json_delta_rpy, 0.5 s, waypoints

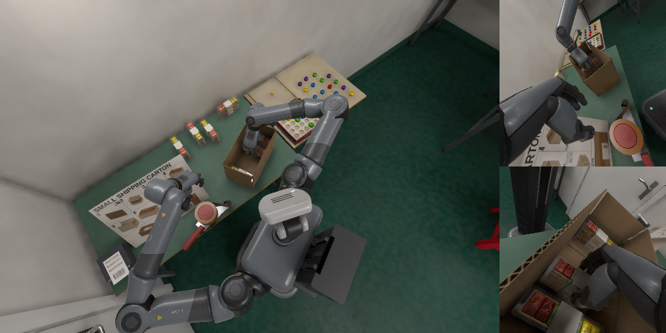R 365 -383 880, -1 -16 -99, -7 99 -16, 44, tips 17 17 123, 26 77 125, 6 77 124, -13 40 66. L 430 -8 1079, -1 9 -100, -5 99 9, 43, tips 17 -17 123, 26 -77 125, 6 -77 124, -13 -40 67. Base. Camera 79 119 1968, 21 -33 -92, -87 -49 -2

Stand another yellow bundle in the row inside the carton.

{"right": {"position": {"x": 12.1, "y": 22.2, "z": 129.1}, "rotation": {"roll": 5.9, "pitch": 0.7, "yaw": -0.5}, "thumb": {"thumb_x": 0.2, "thumb_y": 0.1, "thumb_z": 0.0}, "index": {"index_x": -0.4, "index_y": 0.6, "index_z": 0.0}, "middle": {"middle_x": 0.0, "middle_y": 0.1, "middle_z": 0.0}, "ring": {"ring_x": -0.2, "ring_y": 0.0, "ring_z": 0.6}}, "left": {"position": {"x": 0.0, "y": 0.1, "z": 0.0}, "thumb": {"thumb_x": -0.1, "thumb_y": 0.0, "thumb_z": 0.0}, "index": {"index_x": -0.4, "index_y": -0.2, "index_z": 0.0}, "middle": {"middle_x": 0.0, "middle_y": -0.1, "middle_z": 0.0}, "ring": {"ring_x": 0.0, "ring_y": 0.2, "ring_z": 0.0}}}
